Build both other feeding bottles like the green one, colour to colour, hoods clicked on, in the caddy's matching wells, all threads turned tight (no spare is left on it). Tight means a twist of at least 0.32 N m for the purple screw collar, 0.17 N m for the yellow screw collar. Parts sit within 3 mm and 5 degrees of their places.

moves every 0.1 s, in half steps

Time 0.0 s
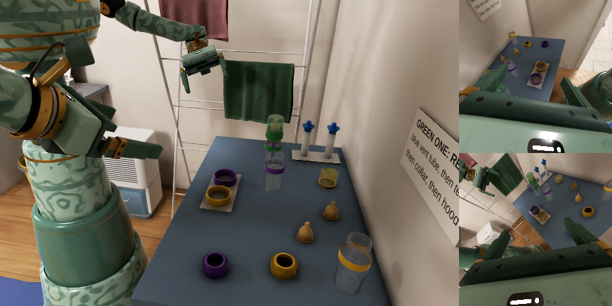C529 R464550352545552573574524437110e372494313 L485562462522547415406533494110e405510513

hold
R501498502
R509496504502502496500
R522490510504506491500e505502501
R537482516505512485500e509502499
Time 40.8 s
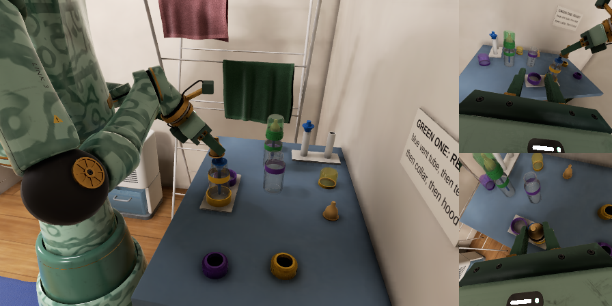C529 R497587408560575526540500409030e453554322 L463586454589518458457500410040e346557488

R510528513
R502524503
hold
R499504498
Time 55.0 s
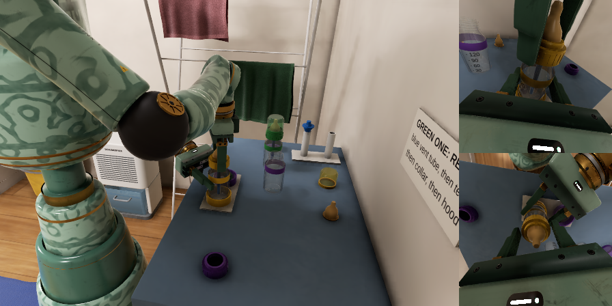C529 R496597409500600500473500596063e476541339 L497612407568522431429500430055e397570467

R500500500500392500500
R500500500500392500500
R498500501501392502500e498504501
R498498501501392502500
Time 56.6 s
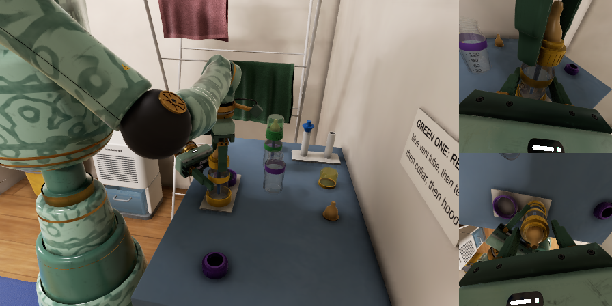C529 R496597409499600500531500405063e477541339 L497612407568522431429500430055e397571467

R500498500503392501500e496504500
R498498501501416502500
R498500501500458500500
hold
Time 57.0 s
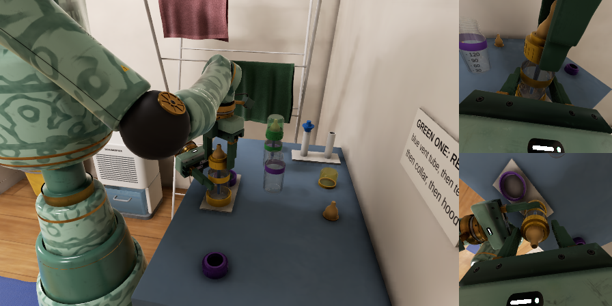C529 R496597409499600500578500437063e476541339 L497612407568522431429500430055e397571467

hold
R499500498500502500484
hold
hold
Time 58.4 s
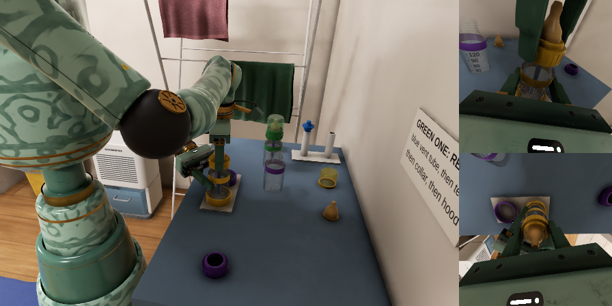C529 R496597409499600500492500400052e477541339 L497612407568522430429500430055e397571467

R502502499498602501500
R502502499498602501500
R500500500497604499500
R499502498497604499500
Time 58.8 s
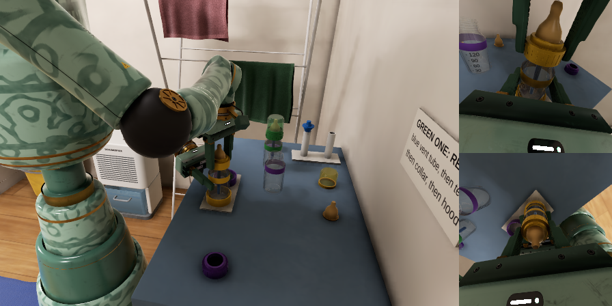C529 R496597409499600501426500433052e477540339 L497612407568522430429500430055e397571467

R501502497497604499500
R501500497497604499500
R499502498497604499500
R500502500497602499500
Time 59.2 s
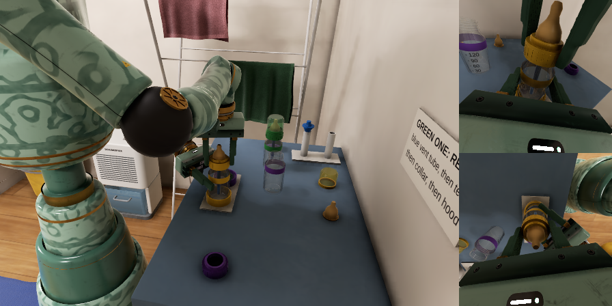C529 R496597409500600501400500503052e477540339 L497612407568522430429500430055e397571467

R499502498497604499500
R499502498498604501500
R499502498498604501500
R499502498497602499500
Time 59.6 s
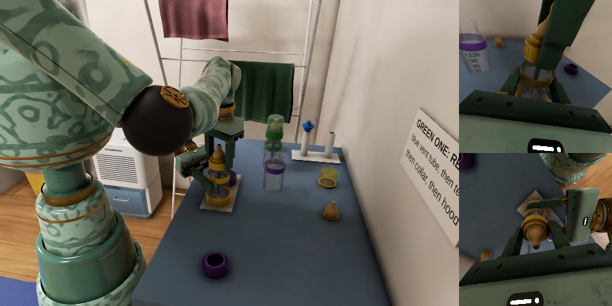C529 R497598409500600501430499571052e478539338 L497612407568522430429500430055e397571467

R499502498497604499500
R499502498498604501500
R500500500500500500500 L500500500500500500500
hold
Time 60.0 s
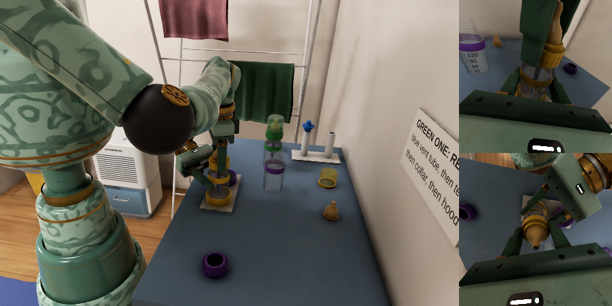C529 R497598409500600501470499595052e478539338 L497612407567522430428500431055e398570467

hold
hold
hold
R500498500500502500500
R500498500500522500500
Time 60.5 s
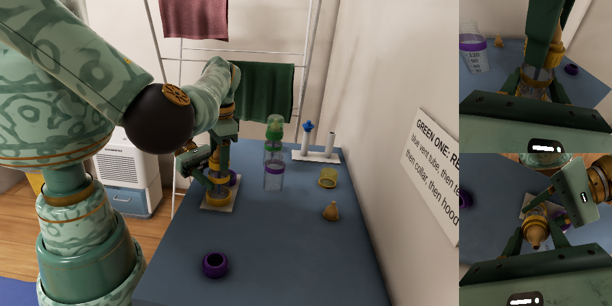C529 R496598409500600500463500593052e478539339 L497612407568522430428500430055e397571467

R500498500500540500500
R500498500500532500500
hold
hold
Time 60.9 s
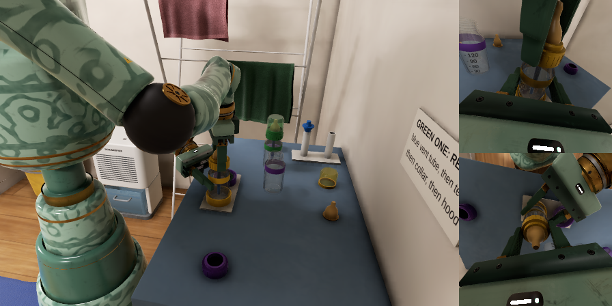C529 R496598409500600500479500598052e478538338 L497612407567522429427500431055e398570467

R500498500500502500511 L498500501500498500517
hold
L500498500
hold
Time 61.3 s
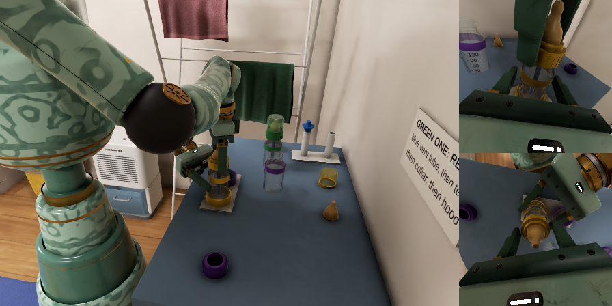C529 R497597409500600500480500598063e478538338 L497612407568522430428500431072e397571467

hold
R498490501
R498476501 L498498501
R500452500 L491496508
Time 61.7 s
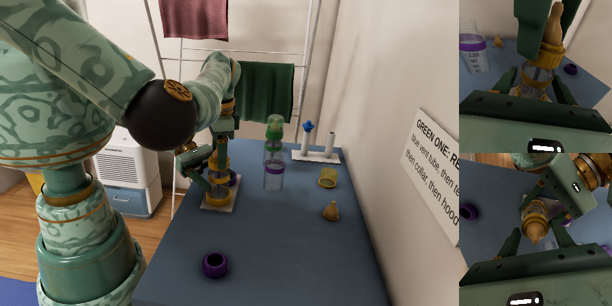C529 R496594409500600501480499598063e479537338 L497612407568522430428500431072e397571467

R499434498 L482494517
R500422500e522462494 L466490533
R500424500e521462497 L452482548
R498442501 L440470555499498498500
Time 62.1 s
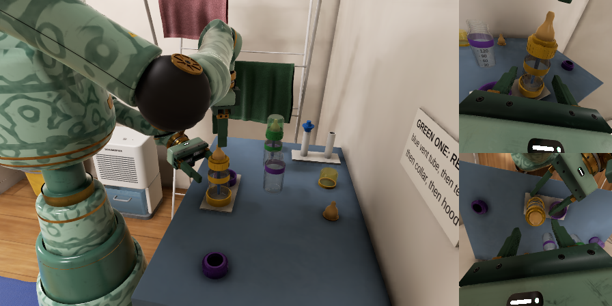C529 R497578409500600501480499598063e484529337 L489609415568523430428500430072e389571474

R498464501 L435458556
R499484498 L430456554496496498500
L424462553495494496500
R500500500 L420470550495494496500
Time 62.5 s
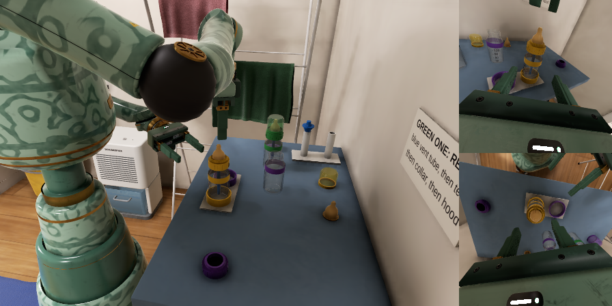C529 R496575409500600501480499598063e485526337 L473601427571520432431500428072e372569486

L418478547498494497468
L422486545498494497500
L432492539498496497500
L451496528498498497500
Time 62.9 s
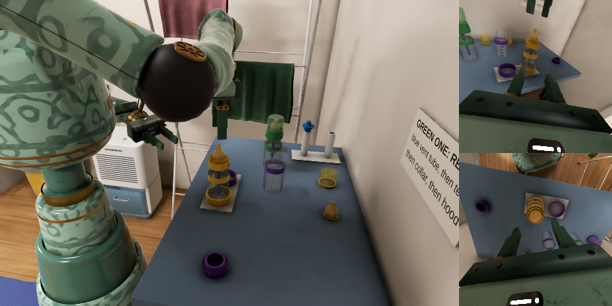C529 R496575409500600501480499598063e485526337 L458598436573518434433500426040e354562489

L469498518
L486500508497498499500
hold
L500500500
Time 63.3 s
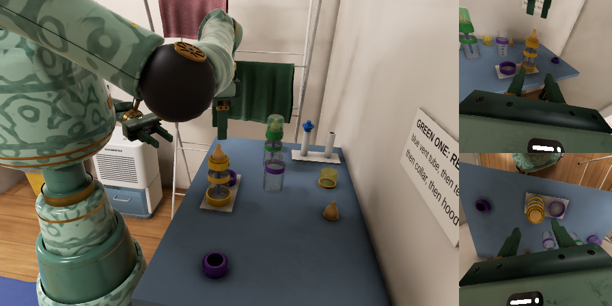C529 R496575409500600501480499598063e485526337 L455598437574517435434500425040e350560488

hold
hold
B504504500
B510512500
B517520501
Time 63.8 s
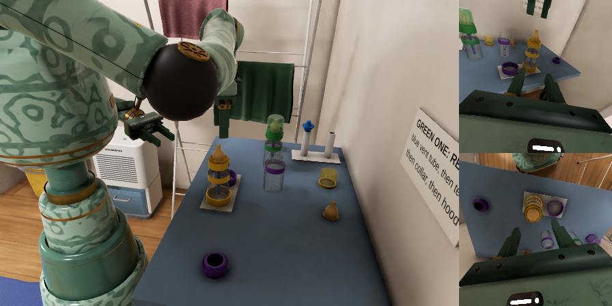C529 R498575412500600501480499598063e487526340 L457598440574517435434500425040e351560490

B523526501
B528531501
B529533501
B528533502
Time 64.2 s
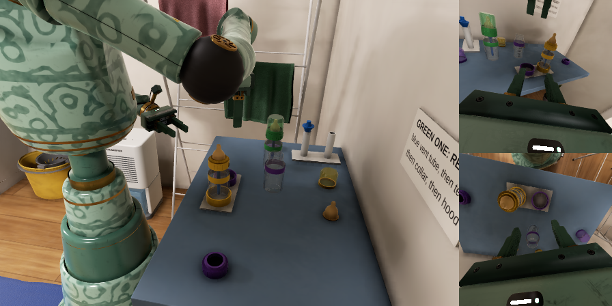C529 R507575429500600501480499598063e494526355 L465598457574517435434500425040e359560505

B526530501
B522525501
B517519501
B510511501
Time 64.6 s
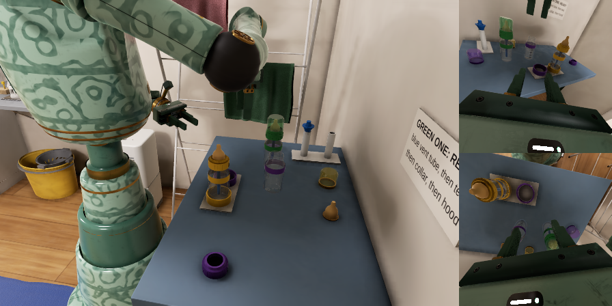C529 R513575441500600500480500598063e501526368 L471598469574517435434500425040e365560518

hold
hold
hold
hold
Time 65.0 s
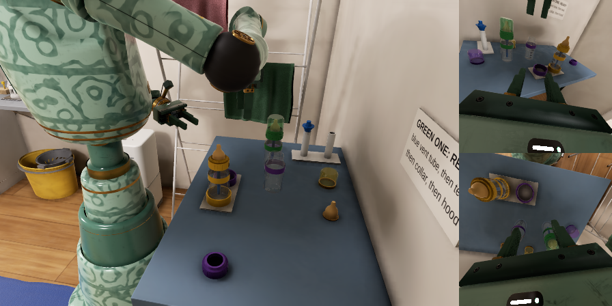C529 R512575441500600501480499598063e502526369 L471598469574517435434500425040e366560519

hold
hold
hold
R503496498502484496509
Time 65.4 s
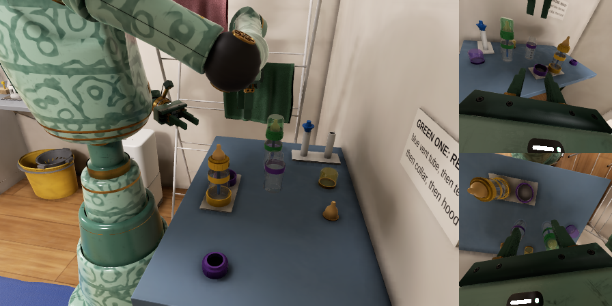C529 R513575441500600501478499598066e502526369 L471598469574517435434500425040e366560519

R509494499503466494500
R520496498504440486500
R533500497502418480500
R541508495500406477500
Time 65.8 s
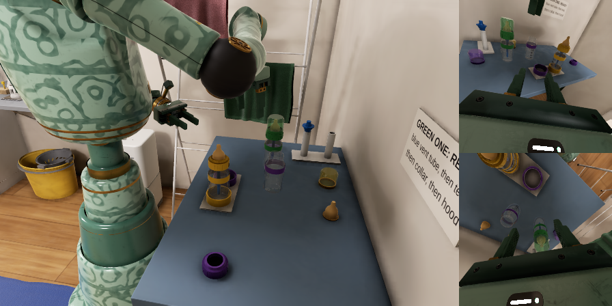C529 R518575441510599505435503576072e500529367 L471598469574517435434500425040e366560519

R545514495499402475500
R553520492496402472500
R558524492492402470500
R562528492488402468500
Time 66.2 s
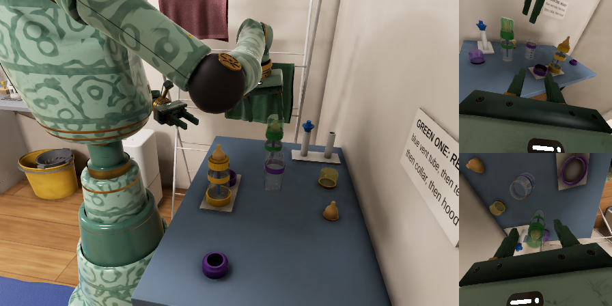C529 R530580439524596513403522514072e496534363 L471598469574517435434500425040e366560519

R567532489485404465500
R569536488481408463500
R572538489478408462500
R574540488474410462500
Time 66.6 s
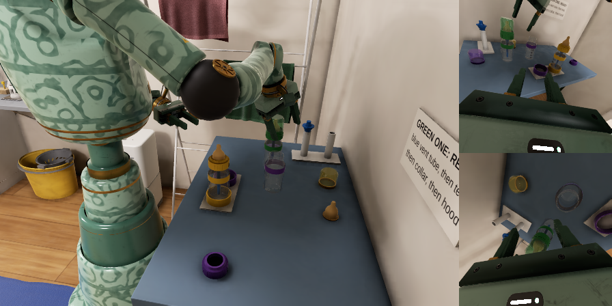C529 R545587436538591519426542447072e494535360 L471598469574517435434500425040e366560519

R575542487470412460500
R574546488468412456500
R575546489465414455500
R574546488462416455500
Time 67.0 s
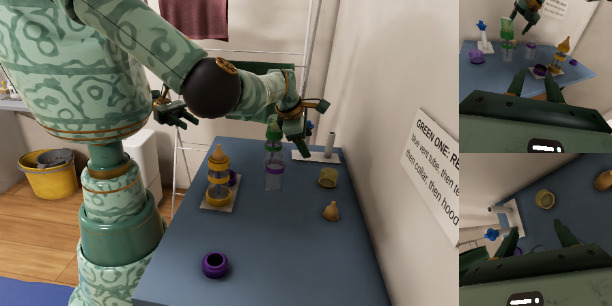C529 R561597434551583525488536407072e494535361 L471598469574517435434500425040e366560519

R572546489460422454500
R571550487462432457500
R567550489468444465500
R551540492476462474500
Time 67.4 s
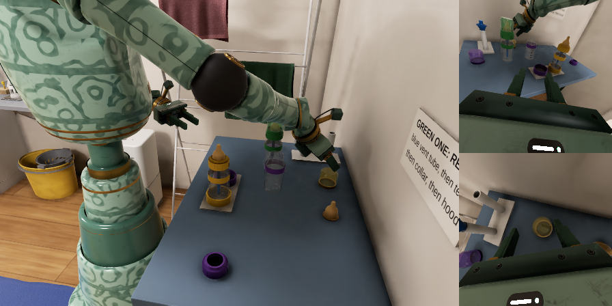C529 R575608431560574530538506408072e497534367 L471598469574517435434500425040e366560519

R534524494486478483500
R516512496
R506502499498498497500
hold
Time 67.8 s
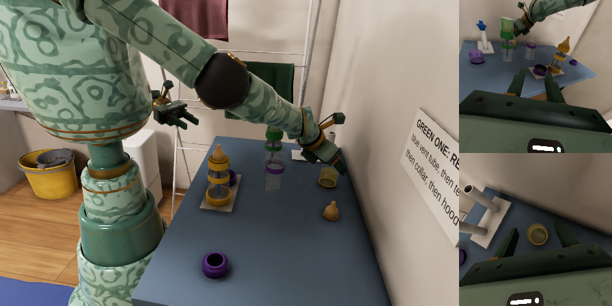C529 R578610431562572530545499411072e498535371 L471598469574517435434500425040e366560519

hold
hold
hold
R498500501
hold
R498500501
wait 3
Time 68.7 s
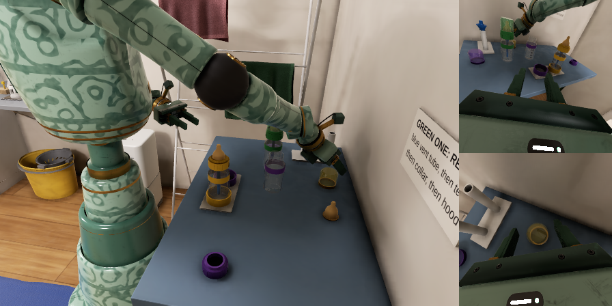C529 R578610431562572530544500410072e498535371 L471598469574517435434500425040e366560519

R498510501
R499522503
R501538502
R500550500
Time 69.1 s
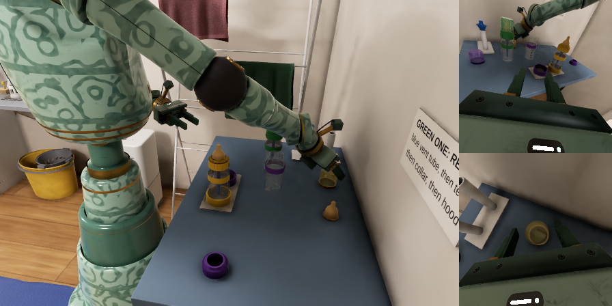C529 R578617431562573530544500410072e497537375 L471598469574517435434500425040e366560519

R498546501
R500528500
R499514498
hold
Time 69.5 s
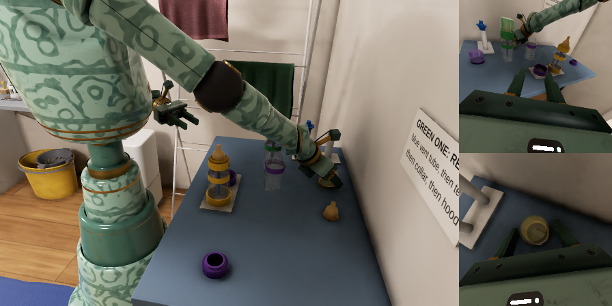C529 R578622431562573530545500410072e496540381 L471598469574517435434500425040e366560519

hold
hold
R500498500500500500474
hold
hold
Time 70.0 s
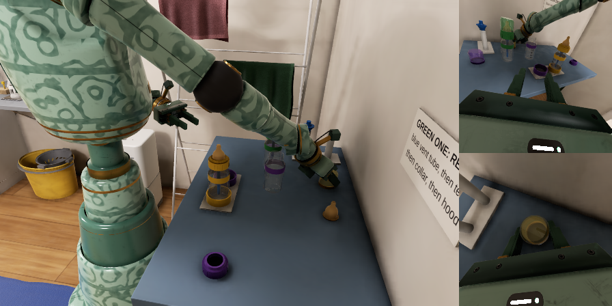C529 R578622431562573530545500410049e496540381 L471598469574517435434500425040e366560519

hold
R500492500
R500480500
R496456500501498502500
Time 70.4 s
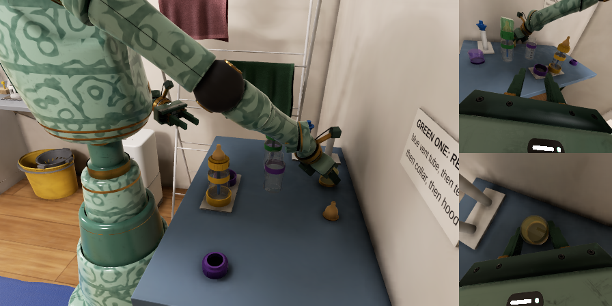C529 R578619431562573530545500410049e496539379 L471598469574517435434500425040e366560519

R489430497501494502500
R475412493500486500500
R457406490500476500500
R437410487500472500500
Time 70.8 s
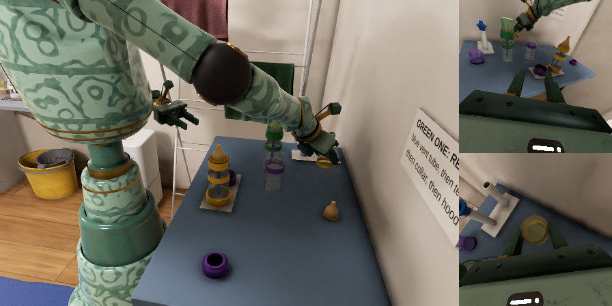C529 R572601430558572538555500416049e498530362 L471598469574517435434500425040e366560519

R423422482500470500500
R412432479500470500500
R405442476501470502500
R400452474501472502500
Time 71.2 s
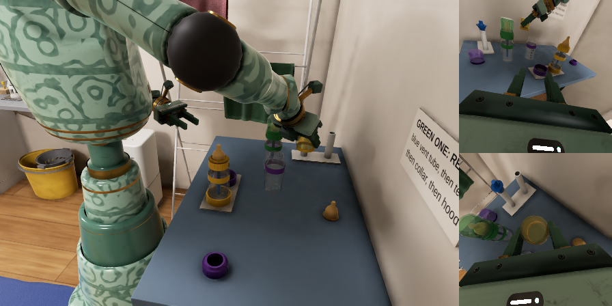C529 R553587425549572549571499429049e493518344 L471598469574517435434500425040e366560519

R397458474501472502500
R395464473501472502500
R392468472501472502500
R391474470501472502500
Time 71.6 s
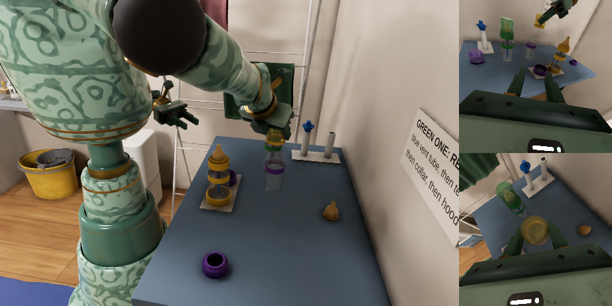C529 R531580419538573557583500444049e483510330 L471598469574517435434500425040e366560519

R391478470500472500500
R392484472500474500500
R398490475501476502500
R416494479501482502500
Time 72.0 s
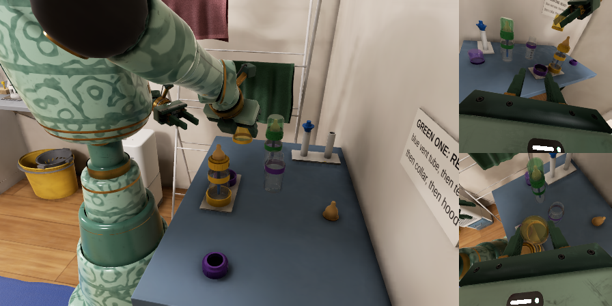C529 R509577413528572563591500460049e471504320 L471598469574517435434500425040e366560519

R443496484501488502500
R467500491
R487500498
hold
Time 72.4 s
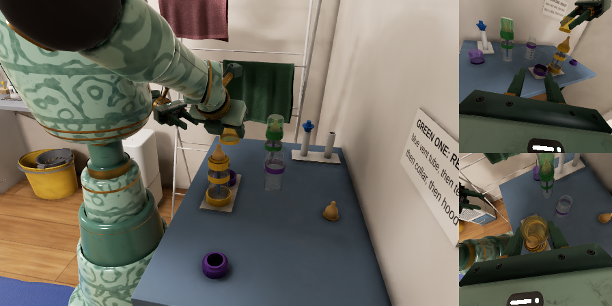C529 R503577412525572564593500463049e466502317 L471598469574517435434500425040e366560519

hold
R488500500
R477502497
R469508495
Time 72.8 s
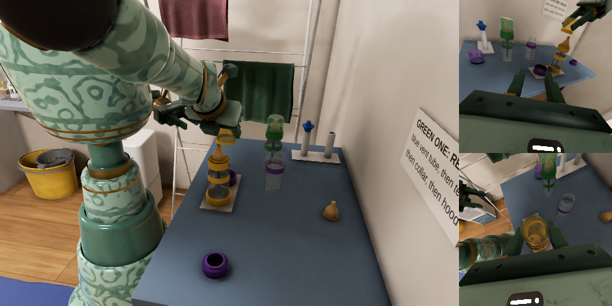C529 R500577411525572564593500463049e465502317 L471598469574517435434500425040e366560519

R469518495
R480532498
R491542501500500500493
R498540501
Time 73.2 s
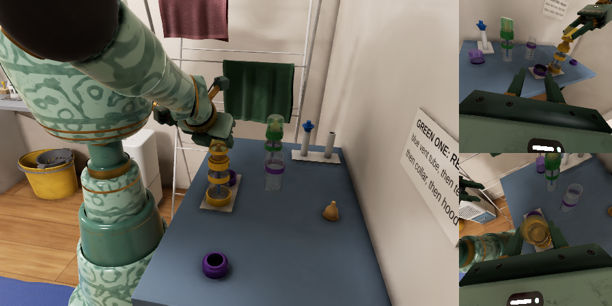C529 R497584411525572564593500463049e465504317 L471598469574517435434500425040e366560519

R500534500
R502526499500500500504
R500518500
R500516500
